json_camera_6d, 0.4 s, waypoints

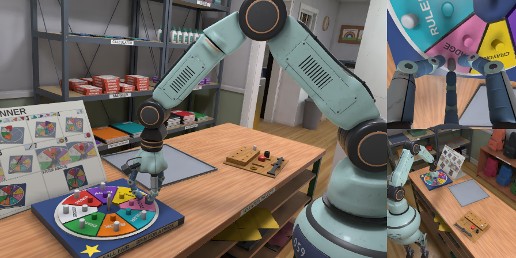R -130 192 910, -11 94 32, -41 -34 85, 24, tips 0 -20 146, 18 10 146, -18 10 146. Base. Camera 502, 10 -96 -27
{"arm": {"position": [-0.130, 0.192, 0.910], "rotation": [-0.905, 0.035, -0.424, -0.410, -0.339, 0.847], "gripper": 0.024, "thumb": [0.000, -0.020, 0.146], "index": [0.018, 0.010, 0.146], "middle": [-0.018, 0.010, 0.146]}, "base": [0.000, 0.000, 0.000]}

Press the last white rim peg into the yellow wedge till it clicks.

{"arm": {"position": [-0.111, 0.164, 0.927], "rotation": [-0.905, 0.035, -0.423, -0.409, -0.339, 0.847], "gripper": 0.025, "thumb": [0.000, -0.020, 0.146], "index": [0.018, 0.010, 0.146], "middle": [-0.018, 0.010, 0.146]}, "base": [0.000, 0.000, 0.000]}
